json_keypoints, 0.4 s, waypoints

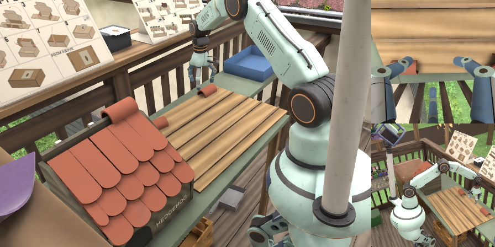R 463 -392 133, 0 1 -100, 75 66 1, 92, tips 0 -54 147, 46 27 146, -47 26 147. Base. Camera 21 723 728, 35 -74 -57, -91 -40 -4
{"arm": {"points": [463.7, -393.6, 253.4, 421.5, -428.9, 133.0, 505.4, -355.2, 133.8], "thumb": [0.0, -53.8, 146.8], "index": [46.5, 27.0, 146.2], "middle": [-47.0, 26.5, 146.6]}, "base": [0.0, 0.0, 0.000]}

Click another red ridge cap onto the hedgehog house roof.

{"arm": {"points": [467.2, -511.1, 188.7, 425.2, -547.3, 68.4, 509.5, -473.4, 69.0], "thumb": [0.0, -53.6, 146.5], "index": [46.7, 27.3, 146.2], "middle": [-47.4, 26.6, 146.6]}}
